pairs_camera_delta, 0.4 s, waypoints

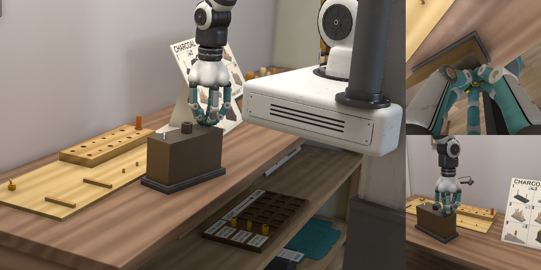R 9 -39 1658, -6 96 29, 82 21 -53, 13, tips 0 -8 145, 10 -3 146, 10 13 147, -10 15 147, -10 -4 148. Base. Camera 580, 6 -96 -29

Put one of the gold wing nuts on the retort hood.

position x=+0 y=+1 z=+0 rotation rx=-0.1 ry=+2.4 rz=+0.6 grip=+4 thumb thumb_x=+0 thumb_y=-2 thumb_z=+0 index index_x=+1 index_y=+0 index_z=+0 middle middle_x=+0 middle_y=+1 middle_z=+0 ring ring_x=-2 ring_y=+1 ring_z=+0 little little_x=-1 little_y=+0 little_z=+0 | base forward=+0 left=+0 turn_left=+0.0
